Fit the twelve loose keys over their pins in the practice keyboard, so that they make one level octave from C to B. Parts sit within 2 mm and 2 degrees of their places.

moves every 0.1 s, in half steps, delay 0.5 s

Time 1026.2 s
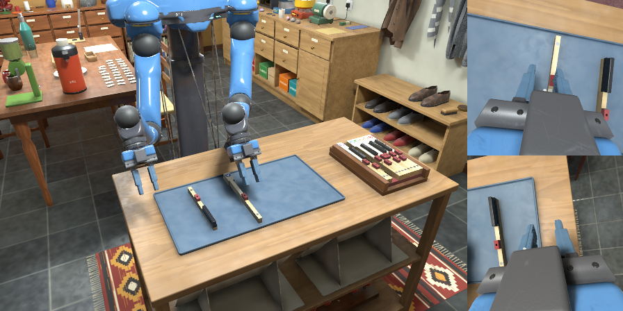C532 R433667465527579445410500456035e415670558 L508677484525580446409501459033e501655589

L500526496
L500538496
L500542496
L500538496
L500528496
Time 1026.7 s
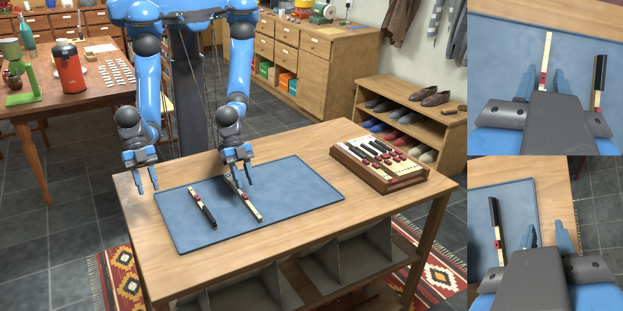C532 R433667465527579445410500456035e415670558 L505677483525580445409501459033e501655589

L500516496
hold
hold
L500504496499500502466
hold
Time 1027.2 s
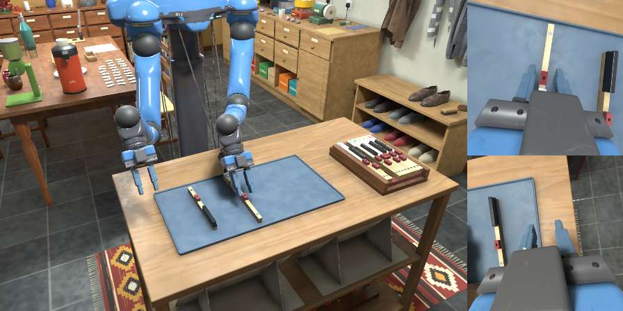C532 R433667465527579445410500456035e415670558 L505686483525580445409500459033e501657591

hold
hold
hold
hold
L500502496
